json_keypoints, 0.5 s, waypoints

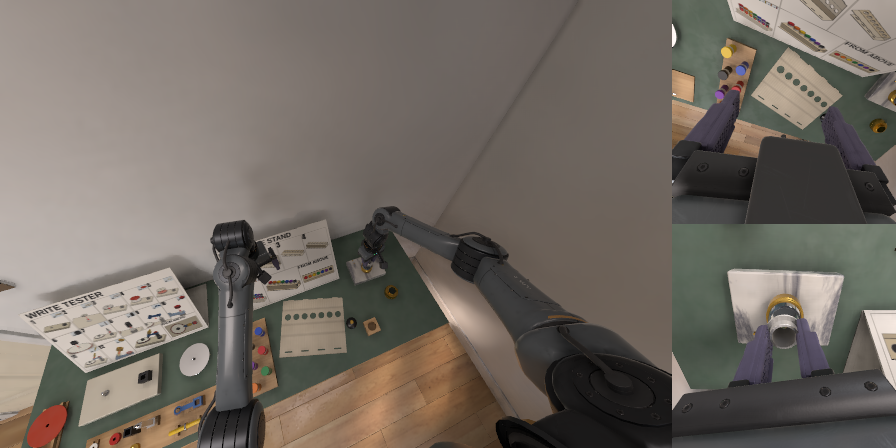R 495 -375 925, 0 0 -100, 0 100 0, 29. L 561 14 1157, 0 0 -100, 0 -100 0, 94. Base. Camera 221 -39 1792, 48 -30 -82, -54 -84 0
{"right": {"points": [495.4, -375.2, 1044.6, 495.1, -399.7, 924.7, 495.2, -350.8, 924.6]}, "left": {"points": [561.1, 14.0, 1277.5, 561.1, -43.0, 1157.5, 561.2, 71.0, 1157.5]}, "base": [0.0, 0.0, 0.000]}

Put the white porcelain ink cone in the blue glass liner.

{"right": {"points": [494.2, -374.3, 1021.7, 494.2, -406.6, 901.8, 494.2, -342.7, 901.7]}, "left": {"points": [561.0, 14.3, 1277.4, 561.0, -42.7, 1157.4, 561.0, 71.3, 1157.4]}}
